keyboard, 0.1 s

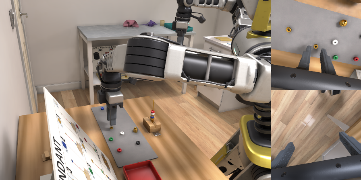R 222 299 1107, 0 100 0, -27 0 -96, 110. L -66 463 711, -1 100 -1, 38 -1 -93, 23. Base. Camera 506, 2 44 90, 100 -4 0

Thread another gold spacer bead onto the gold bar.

L> f4
